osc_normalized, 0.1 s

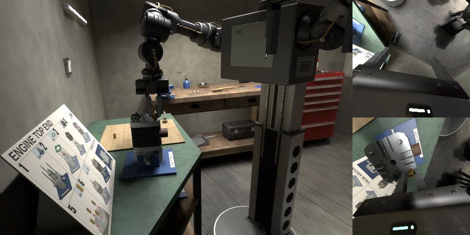R 555 -51 224, 0 0 -100, -86 51 0, 21. L 485 408 427, 0 0 -100, 0 100 0, 110. Base. Camera 848 605 425, -48 -83 -30, -86 51 -4

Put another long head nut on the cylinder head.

[-0.004, -0.003, 0.073, 0.000, 0.000, 0.000, 0.62, 0.000, 0.000, 0.000, 0.000, 0.000, 0.000, -1.00, 0.000, 0.000, 0.000]
